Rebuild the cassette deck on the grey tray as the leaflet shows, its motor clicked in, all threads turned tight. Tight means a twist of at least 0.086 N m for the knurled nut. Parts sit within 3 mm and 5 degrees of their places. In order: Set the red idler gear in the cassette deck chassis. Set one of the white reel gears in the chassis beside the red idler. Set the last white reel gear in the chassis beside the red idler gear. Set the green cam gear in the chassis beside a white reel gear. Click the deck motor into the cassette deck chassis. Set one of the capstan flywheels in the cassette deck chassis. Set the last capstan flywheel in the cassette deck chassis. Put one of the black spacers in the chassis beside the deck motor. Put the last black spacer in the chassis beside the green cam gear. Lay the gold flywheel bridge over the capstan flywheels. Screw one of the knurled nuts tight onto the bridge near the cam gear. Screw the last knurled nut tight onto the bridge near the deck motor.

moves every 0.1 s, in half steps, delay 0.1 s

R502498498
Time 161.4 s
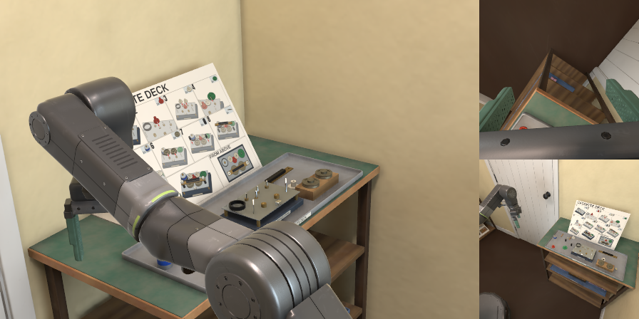C524 R448635468500600500400500495110e503601397

R506498497500496500500
R511498493500490500500
R520496488500480500500
R526496485500472500500
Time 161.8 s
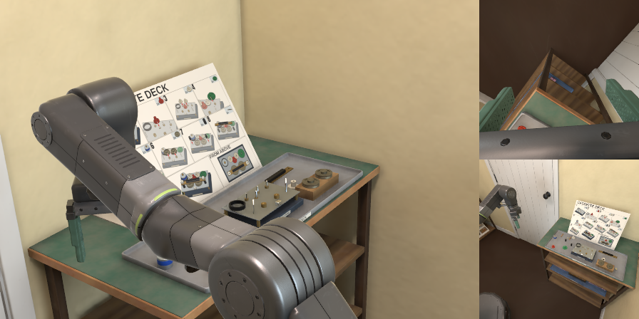C524 R450635467500600500401500487110e505598396

R530496483500466502500
R532496484500464502500
R534496484500462500500
R534496484500462500500
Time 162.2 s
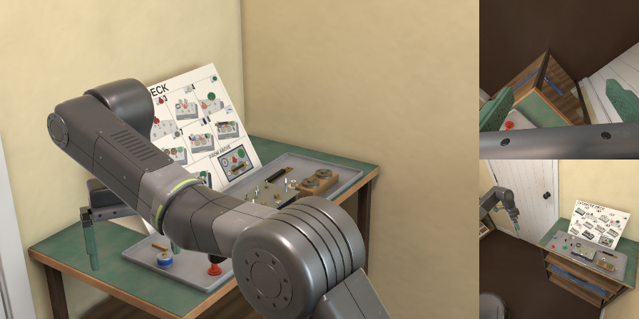C524 R457635464500600500408500461110e512589391

R532496484502464500500
R534496482500464500500
R534496482500462500500
R532496484500462500500
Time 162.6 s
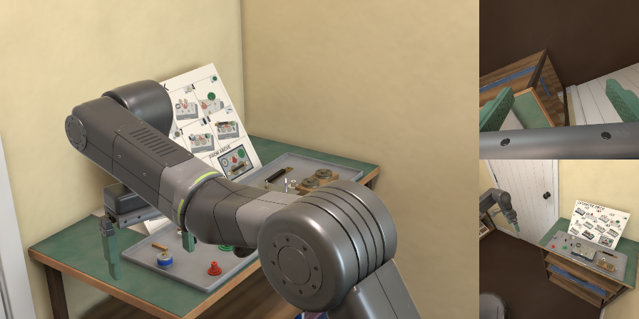C524 R463635461500600500423500437110e518583386

R532496482500462500500
R532498482500464500500
R534496482500464500500
R534496484500464500500
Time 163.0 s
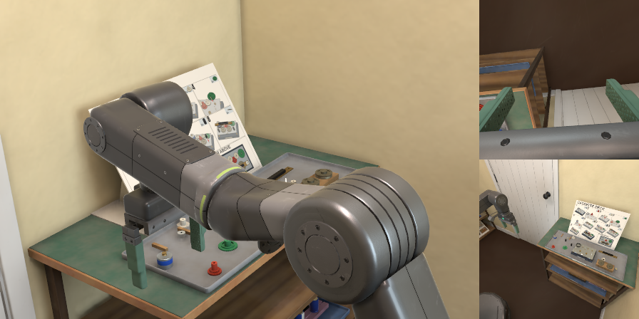C524 R470634457500600500444500417110e524578382

R532496484500462500500
R532496482500462500500
R534496482500464500500
R534496484502464500500
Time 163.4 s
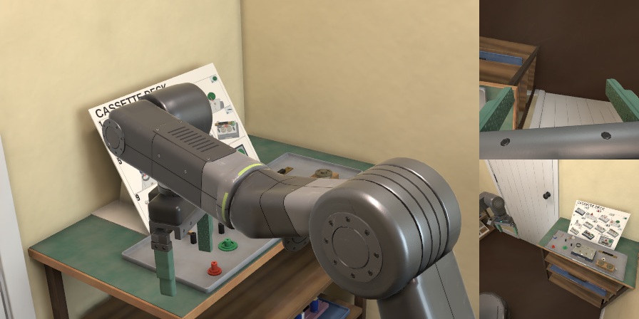C524 R477634454500600500469499405110e529574377

R532496484500462500500
R532496482500462500500
R532498482500464500500
R534498482500464500500
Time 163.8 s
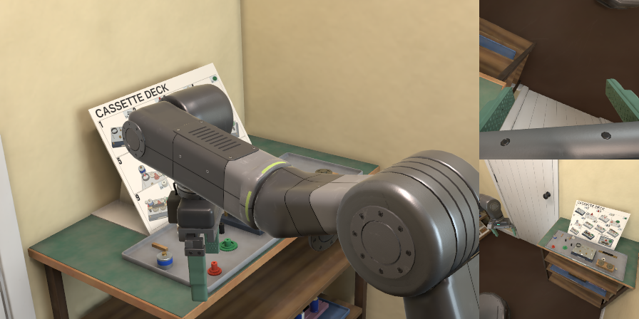C524 R483634450500600500497500400110e535571373

R534496484500462500500
R534496484500462500500
R532496482500464500500
R532498482500464500500
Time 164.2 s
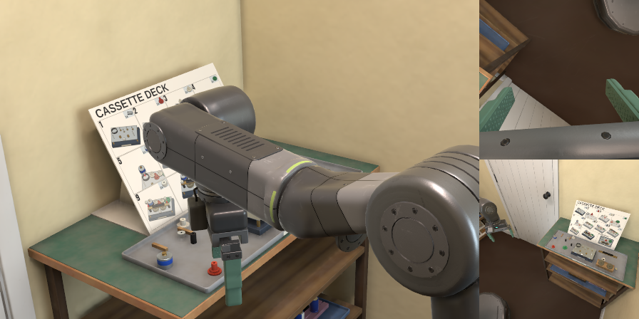C524 R490633447500600500525500403110e540568369

R532496484500464500500
R532496484500462500500
R532498484500462500500
R532498484500464500500
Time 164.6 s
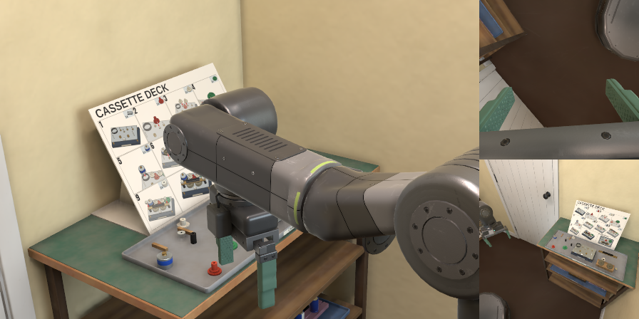C524 R497633443500600499551500414110e544566364

R532496482500464500500
R532498482500462500500
R532498484502464500500
R530498485500466500500
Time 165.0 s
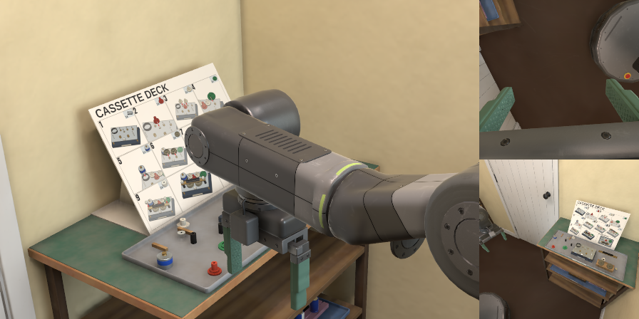C524 R504633440500600500573500432110e549565360

R526496487500472500500
R519498490500480500500
R511498493500488498500
hold
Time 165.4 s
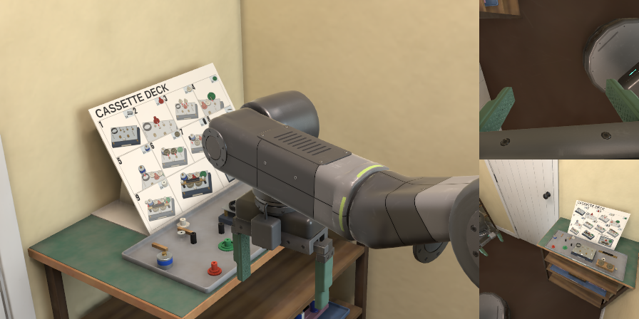C524 R508633438500600500583500444110e552564357

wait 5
R502498498
hold
hold
hold
B502500500
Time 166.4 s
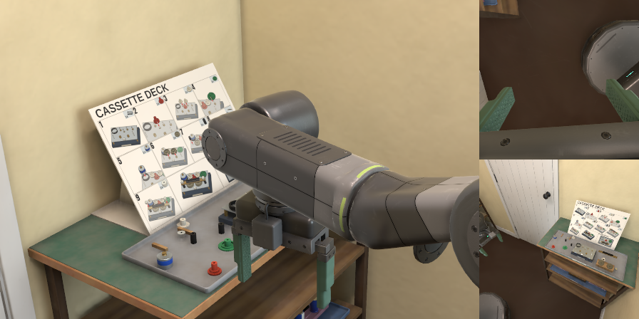C524 R508632438500600500583499445110e552564357

B507499500
R502500500 B515498499
B522497498
B529496498
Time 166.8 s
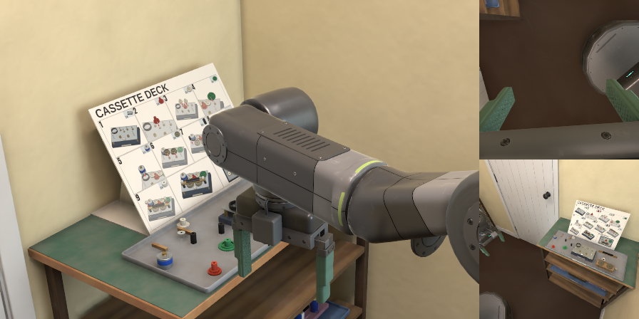C524 R508632443500600500583500444110e552564363

B536495498
B543494497
B548494497
B553493497
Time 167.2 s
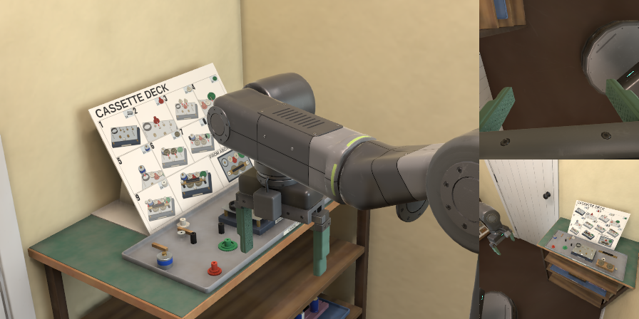C524 R509632462500600500583500444110e552564381

B557492496
B562491496
B565491496
B568491496
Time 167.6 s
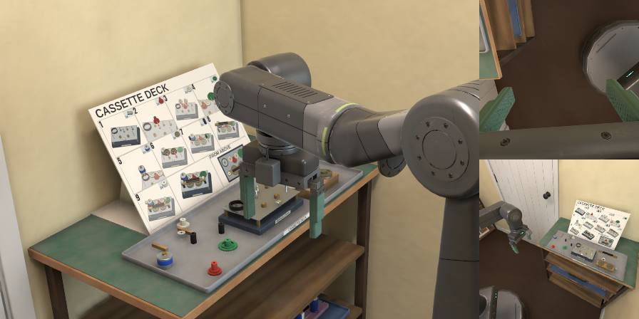C524 R510632489500600500582500443110e552564408

B570491495
B571491495
B571490495
B571490496
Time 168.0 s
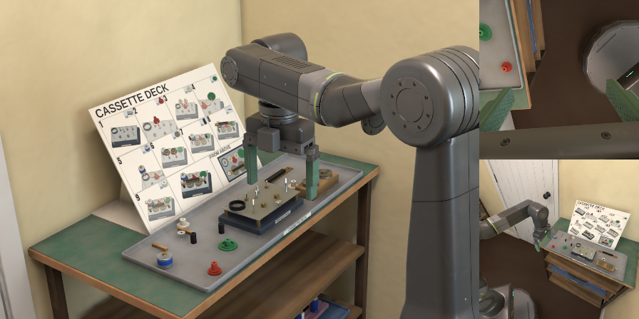C524 R512632521500600500581499442110e553564439

B570491496
B567491496
B565491495
B562491496
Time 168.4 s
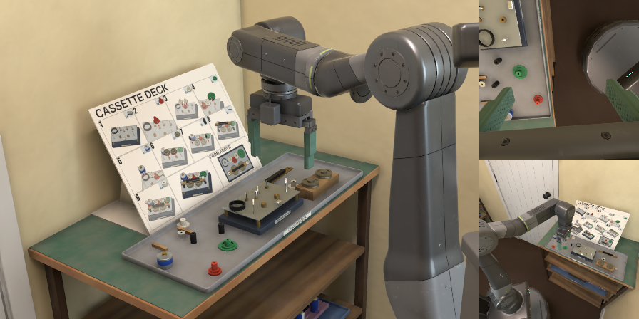C524 R514633552500600500580499440110e554564469

B558492496
B552493497
B547494497
B542495497
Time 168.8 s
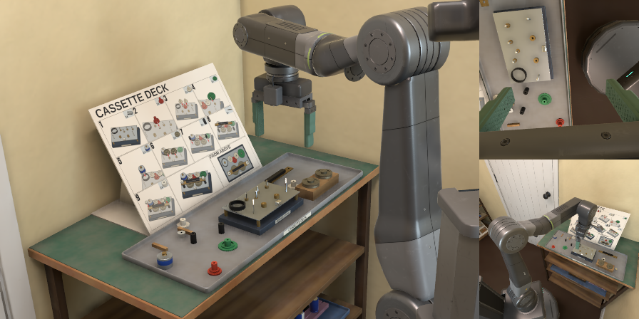C524 R516633576500600500580499440110e555564493

B536495497
B529496498
B522497499
B515498499
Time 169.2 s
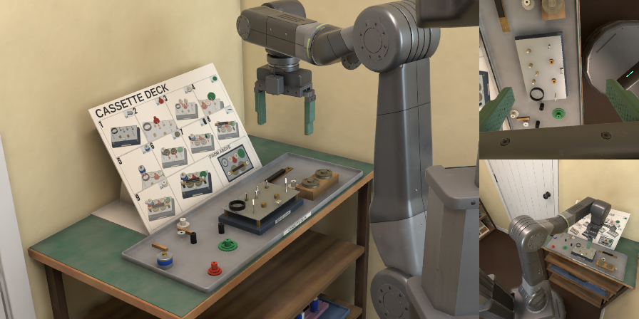C524 R518633590500600500579499439110e556564506

hold
hold
hold
hold
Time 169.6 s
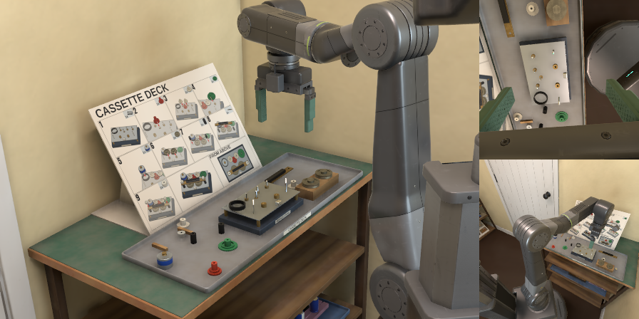C524 R518632591500600500579500439110e556564508

hold
hold
R500500496500500500460
R493504486500500500460
R484512469500500500460
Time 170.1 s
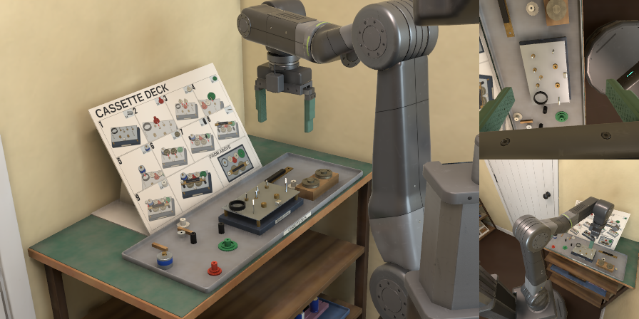C524 R517633591500600500579499439109e556564507

R471520446500500500460
R462526430500500500460
R454530422500500500462
R452534419
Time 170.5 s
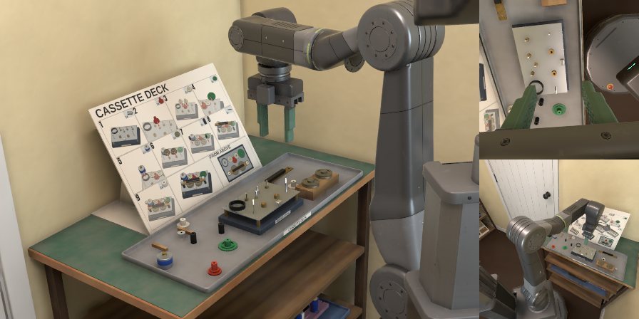C524 R510638579501600500579499439032e558563501

R452534417500500502500
R452534415
R452534415
R452536417
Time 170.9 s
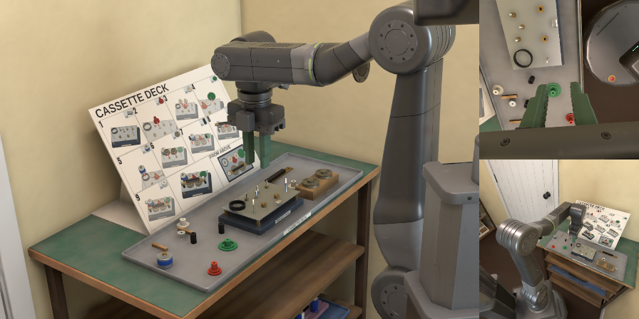C524 R499645561500600500579500439026e561562496

R452538419
R452542421
R454548424
R458554428
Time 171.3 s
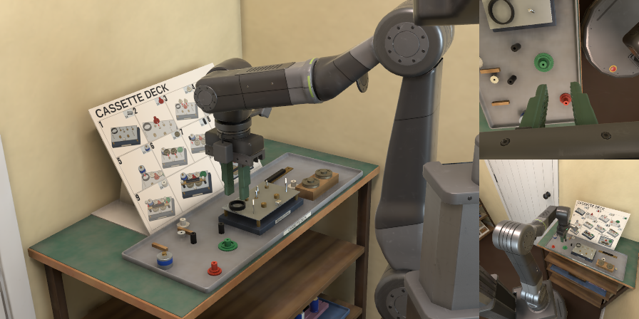C524 R488654544500600500579500439026e559562495

R463560436500498502500
R471564448
R482554467
R489538481498498500500
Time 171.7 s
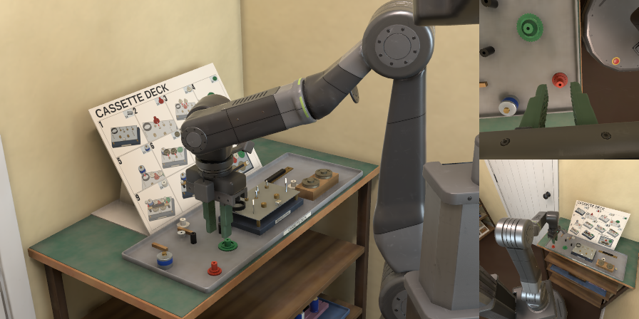C524 R481668531500600501580500440026e552563495

R496518492
hold
hold
hold
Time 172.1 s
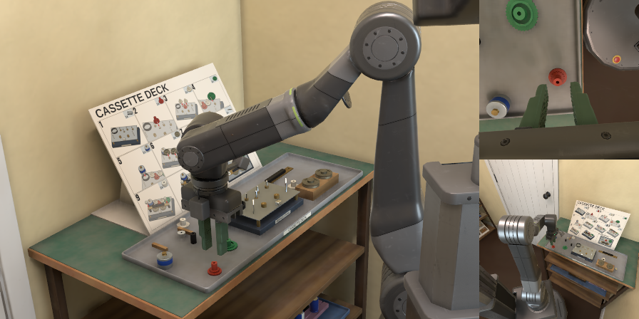C524 R480671529500600500580500440026e551563496

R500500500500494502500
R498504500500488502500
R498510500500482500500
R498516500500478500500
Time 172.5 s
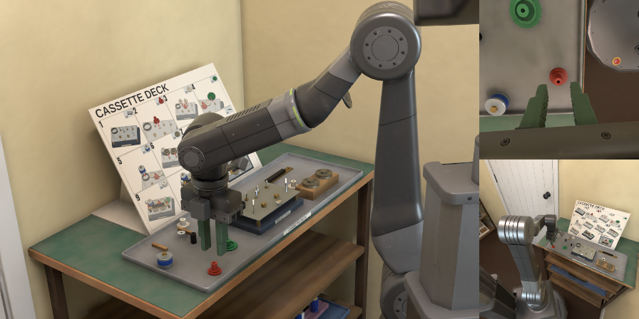C524 R479672529500600500585500447026e550563496

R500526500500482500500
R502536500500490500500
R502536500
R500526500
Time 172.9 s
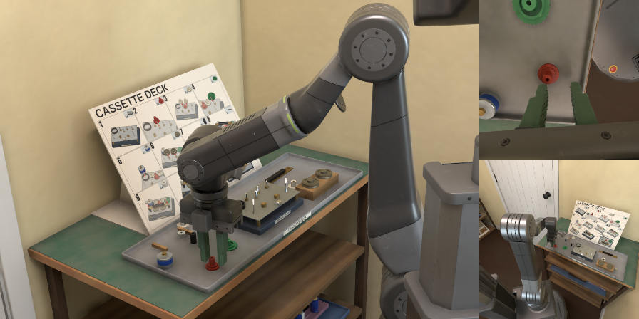C524 R479679529500600500589500455026e545564497

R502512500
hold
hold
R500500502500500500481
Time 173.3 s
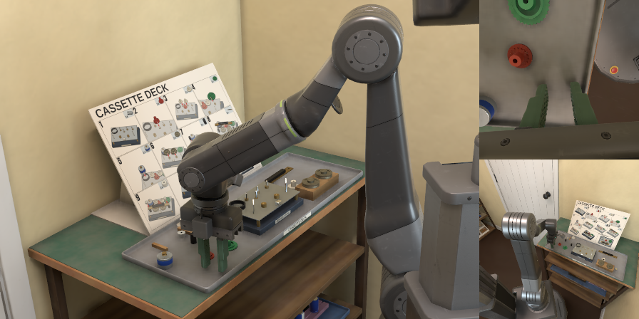C524 R479681529500600500589500455026e544565497

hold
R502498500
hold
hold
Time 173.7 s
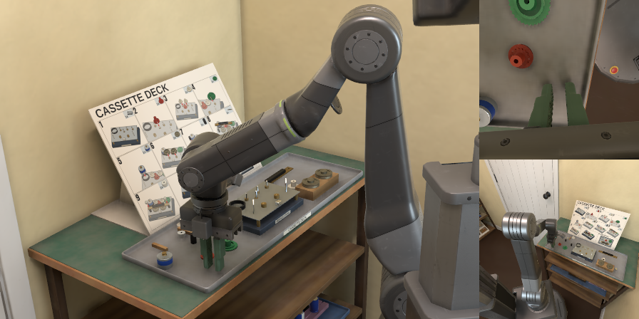C524 R479681529500600500589500455005e544565497

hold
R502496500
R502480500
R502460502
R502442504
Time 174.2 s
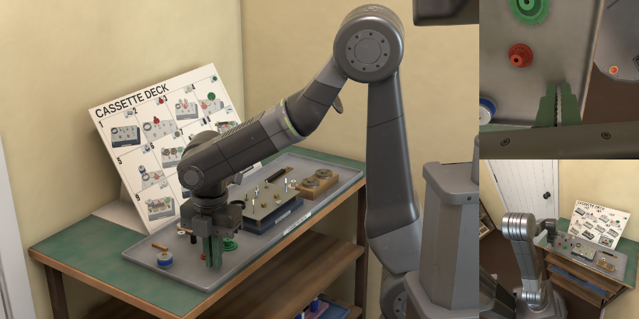C524 R479678529500600500589500455005e547564497

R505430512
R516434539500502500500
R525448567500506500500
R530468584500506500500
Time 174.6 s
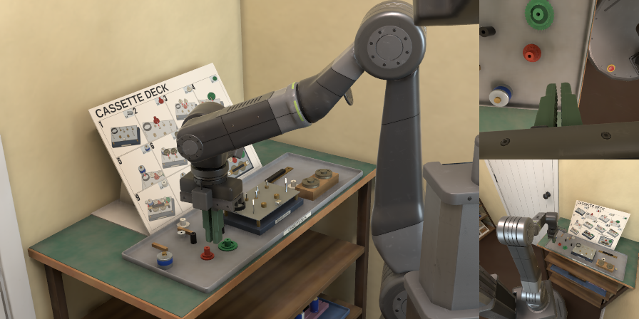C524 R481664535500600500589500454005e554563496

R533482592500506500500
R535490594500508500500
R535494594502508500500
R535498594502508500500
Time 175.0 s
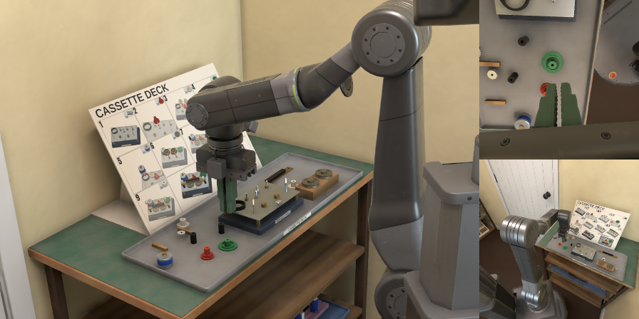C524 R488660555499600499586500449005e552563501

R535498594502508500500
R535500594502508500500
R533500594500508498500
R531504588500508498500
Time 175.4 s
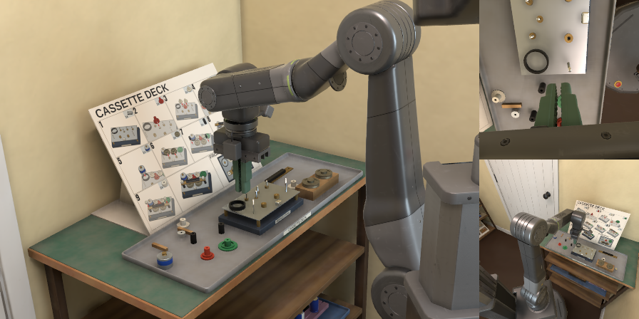C524 R496660575499600500583501444005e548565510

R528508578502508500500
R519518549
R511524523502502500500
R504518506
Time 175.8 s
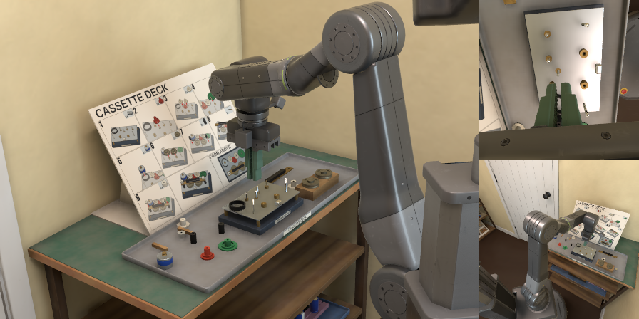C524 R501663589499600500580500440005e545567517

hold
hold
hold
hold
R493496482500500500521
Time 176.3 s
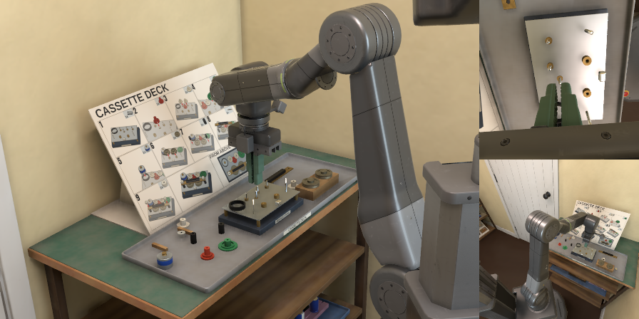C524 R501665590500600500580500440005e544568517

R482492463
R469490440
R460490422
R455494410
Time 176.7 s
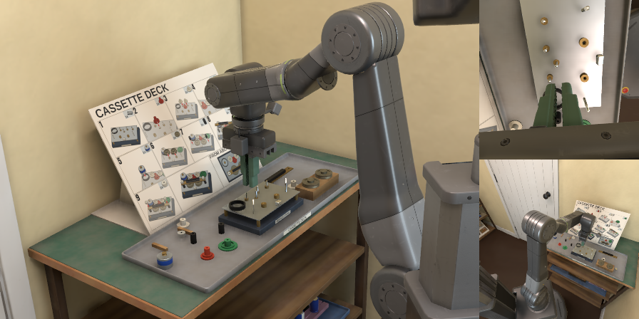C524 R496664580500600500580500440025e546566511

R453502405
R451514407
R453524409
R454528414
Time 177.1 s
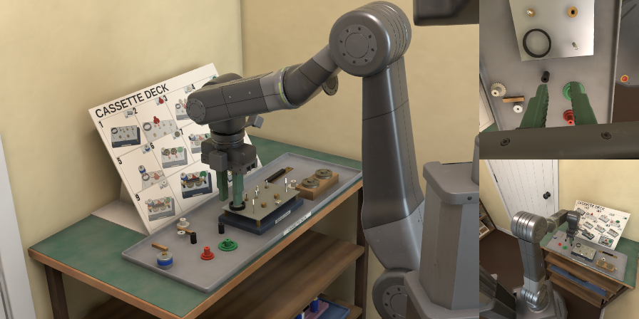C524 R485665560500600501580500440026e546565504

R458526420
R469520438498500500500
R480514459
R491508482
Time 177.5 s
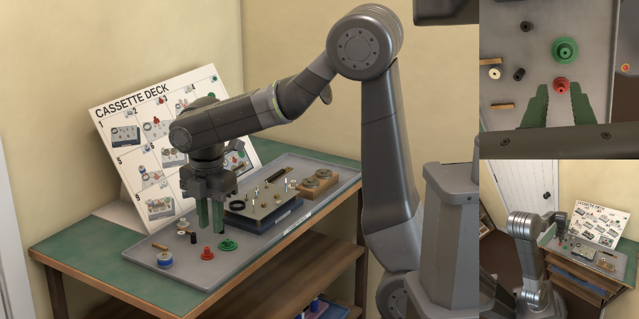C524 R476670545501600500580500440026e543565501

hold
hold
R502498500
R502500500
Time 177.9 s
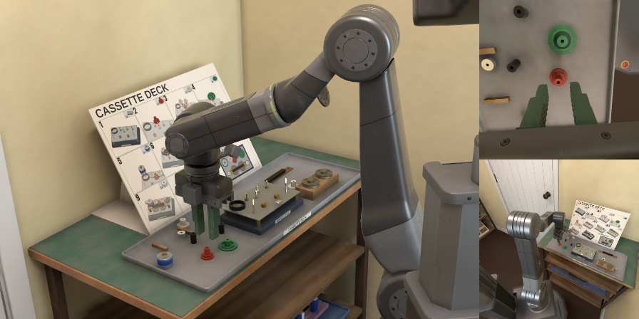C524 R476671544500600500580500440026e543565501

R500510500
R498524498
R498534498
R500538498500500502500
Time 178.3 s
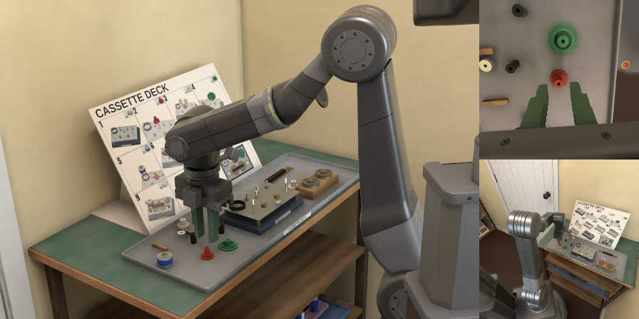C524 R475675543500600500580500440026e540566502

R502532498
R502520500
R502508500
R502502500
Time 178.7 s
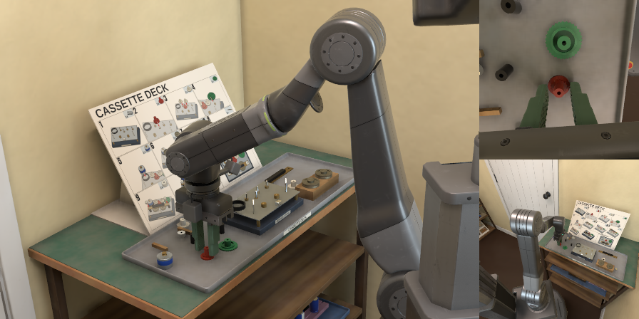C524 R475681543500600500580500440026e537567503

hold
R502500500500500500482
hold
R502498500
hold
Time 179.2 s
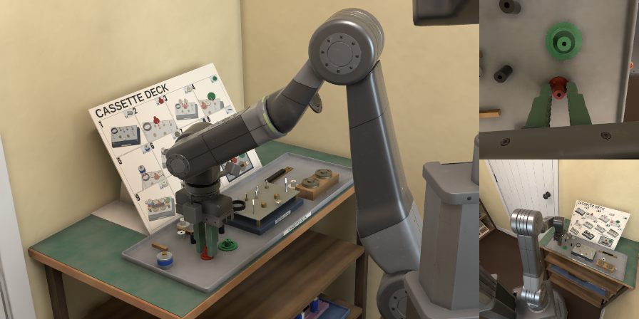C524 R475681543500600500580500440011e537567503

hold
hold
R502496500500500500497
R502480500500500500497
R502460500500500500497
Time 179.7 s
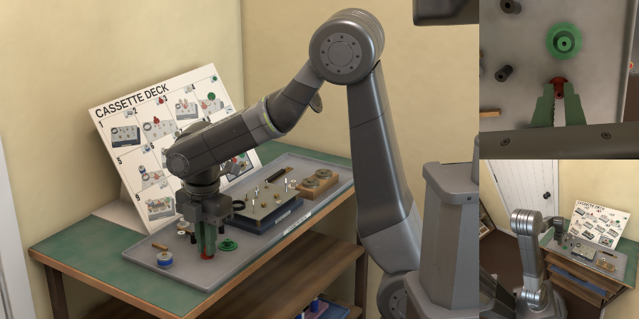C524 R475679543500600500580500440011e538567503

R504440504
R507428512
R520432535
R535446558
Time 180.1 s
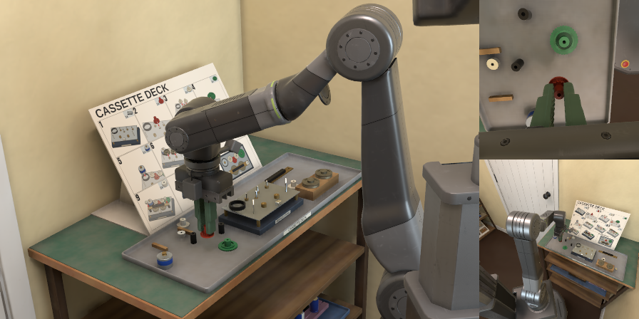C524 R477666547500600500580500440011e545565501

R544464576
R548482585
R550494587
R550496587
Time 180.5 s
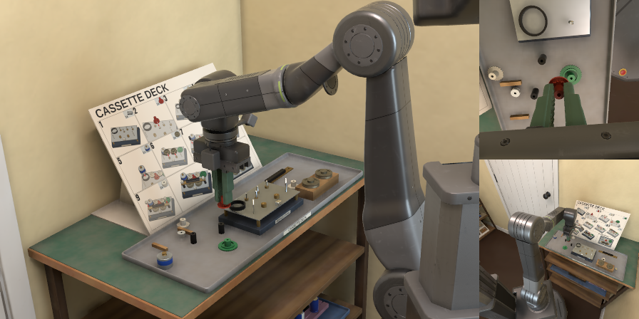C524 R487660564500600499580500440011e547565505

R550498587
R550500587
R548504581
R542506572
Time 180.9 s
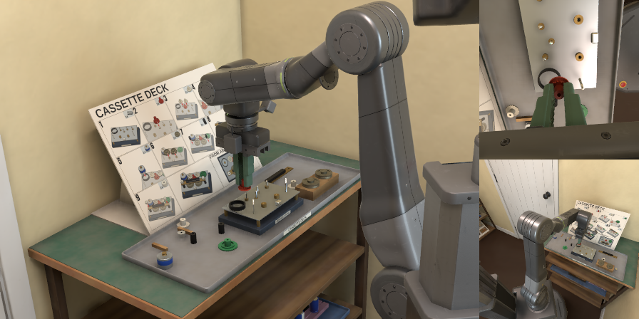C524 R497661583500600499580500440011e546566513

R528516545
R513524521
R504518504
hold
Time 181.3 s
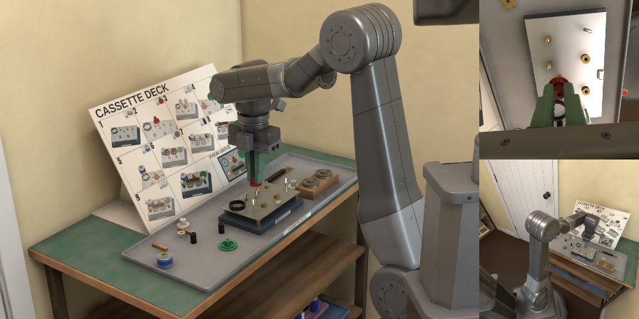C524 R501665589500600500580500440011e544568517

hold
hold
R502506498
R502512498500500500497
R500512500500500500497
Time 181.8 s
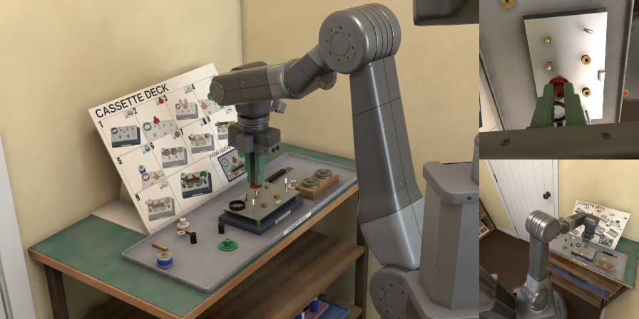C524 R501666589500600500580500440011e544568518

R500510500500500502497
R502512498500500502497
R502514498500500500497
R502518500500500500497
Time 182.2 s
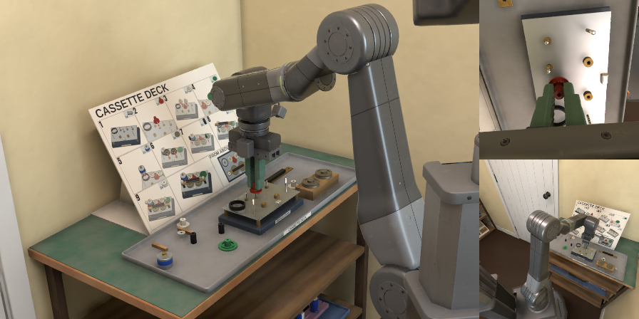C524 R501669589499600499580500440011e543568519

R502520500500500500497
R502512498
hold
hold
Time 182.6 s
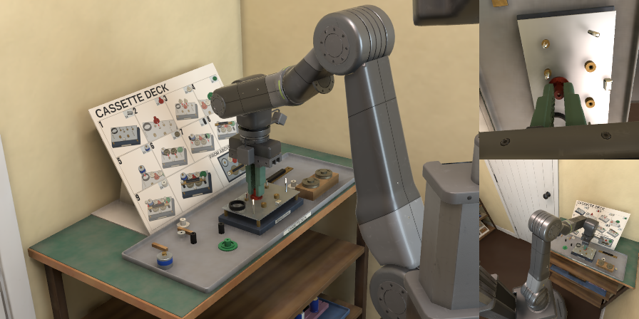C524 R501672589500600499580500440010e542569520

R502498500500500500507
hold
hold
hold
R500496498
